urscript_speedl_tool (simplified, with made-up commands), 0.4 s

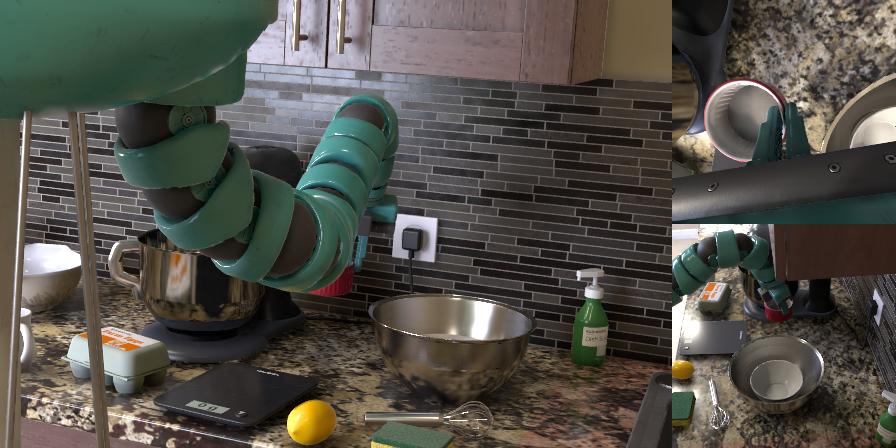R 47 394 1718, -7 94 33, 100 7 3, 6. Camera 570, 1 19 98, 100 -5 0

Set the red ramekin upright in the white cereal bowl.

speedl(in_tool([-0.104, 0.156, -0.085, -0.06, 0.01, 0.11]), a=5)
rq_move(242)
